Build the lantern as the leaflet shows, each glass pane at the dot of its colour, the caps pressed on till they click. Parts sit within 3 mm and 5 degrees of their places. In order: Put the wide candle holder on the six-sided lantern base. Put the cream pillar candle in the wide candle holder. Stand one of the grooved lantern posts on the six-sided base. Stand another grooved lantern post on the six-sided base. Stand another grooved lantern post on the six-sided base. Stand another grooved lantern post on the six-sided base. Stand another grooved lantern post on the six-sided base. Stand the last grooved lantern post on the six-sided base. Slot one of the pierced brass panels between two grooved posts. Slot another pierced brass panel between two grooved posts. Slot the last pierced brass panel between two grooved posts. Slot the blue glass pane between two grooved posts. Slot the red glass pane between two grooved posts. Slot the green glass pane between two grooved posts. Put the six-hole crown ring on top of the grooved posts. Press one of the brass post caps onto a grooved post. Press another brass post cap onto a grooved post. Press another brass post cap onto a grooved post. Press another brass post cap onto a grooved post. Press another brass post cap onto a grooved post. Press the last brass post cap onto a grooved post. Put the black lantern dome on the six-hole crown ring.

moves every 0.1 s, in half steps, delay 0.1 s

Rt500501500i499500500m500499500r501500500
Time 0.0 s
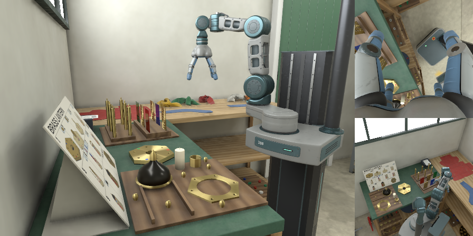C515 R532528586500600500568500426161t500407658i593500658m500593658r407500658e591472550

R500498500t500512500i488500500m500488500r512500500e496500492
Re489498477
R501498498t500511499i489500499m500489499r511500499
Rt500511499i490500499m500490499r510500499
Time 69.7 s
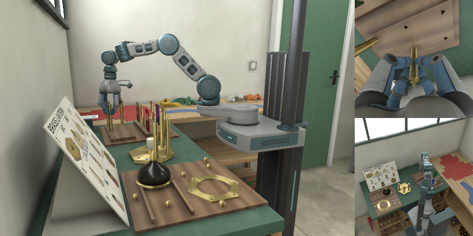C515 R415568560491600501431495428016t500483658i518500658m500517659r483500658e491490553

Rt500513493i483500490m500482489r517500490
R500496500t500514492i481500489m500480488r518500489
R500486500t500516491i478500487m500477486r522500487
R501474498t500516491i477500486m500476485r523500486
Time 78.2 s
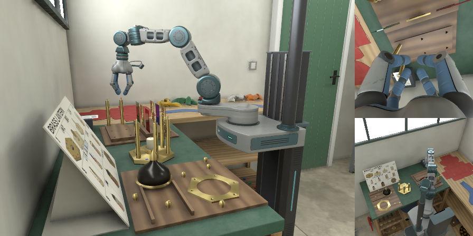C515 R427546577492600502437497423027t500477657i523500657m500523657r477500658e504481560

R475516578
R482516553502502501500
R488512528
hold
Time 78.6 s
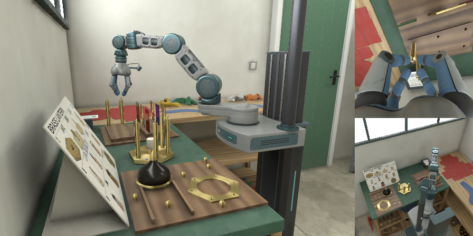C515 R423550592493600502436497423027t500477657i523500657m500523657r477500658e497488568

R501500503499502502500
hold
hold
hold
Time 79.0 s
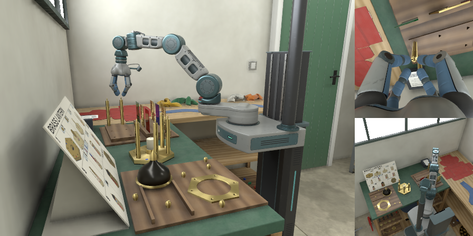C515 R422550592492600502436496424027t500477657i523500657m500523657r477500658e496489569

R500510500
R500524500502500501500
R500542500
R501554498
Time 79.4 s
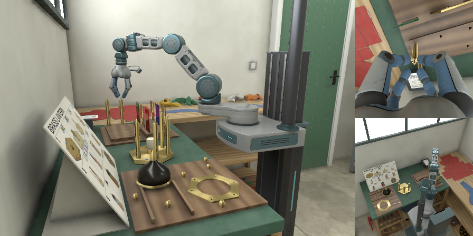C515 R422555592492600503436497424027t500477657i523500657m500523657r477500658e497488569

R500560500
R500556500
R500542500
R501526498t500505501i495500500m500495501r505500500
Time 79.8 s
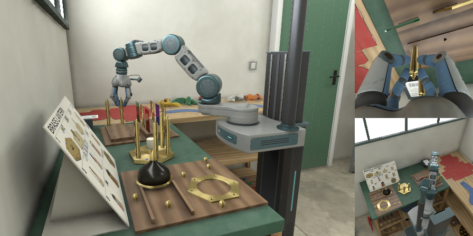C515 R422566592492600503436497424027t500477657i523500657m500523657r477500658e496489569

R500514500t500510500m500491500
Rt500505500i495500500m500496500r505500500
R500502500t500505500i495500500m500495500r505500500
Rt500500499i495500500m500499500r505500500
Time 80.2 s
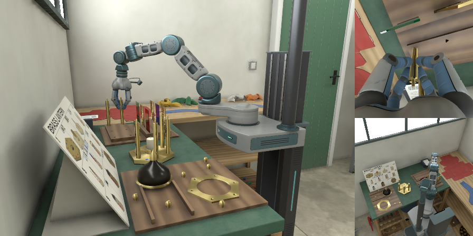C515 R422568592492600503436497424016t500483658i519500658m500518658r482500658e495490569

Rt500504498i494500497m500493497r506500497
Rt500512493i483500490m500481489r517500490
R500498500t500518490i474500483m500473483r526500483
R500486500t500515492i478500487m500477486r522500487
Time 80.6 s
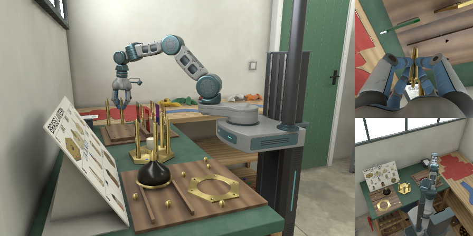C515 R422568592492600503436497424012t500485657i516500657m500516657r484500657e495490569

R500474500t500514493i480500488m500479487r520500488
R501470496t500516491i476500485m500475484r524500485
R506470489500498500500t500513493i480500488m500479488r520500488
R514474471t500515492i478500486m500476486r522500486
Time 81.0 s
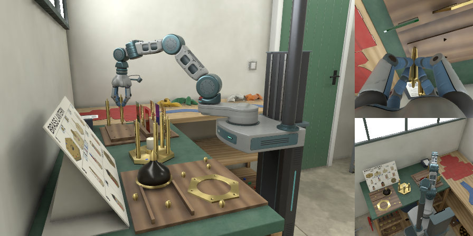C515 R423564592491600503436497424012t500485656i516500657m500516657r485500657e496489569

R527478448501498498500t500517490i475500483m500473483r525500483e531472479
R539482425t500519489i472500481m500471480r528500481e541464468
R545482412
R549482403i471500480m500470479r529500480
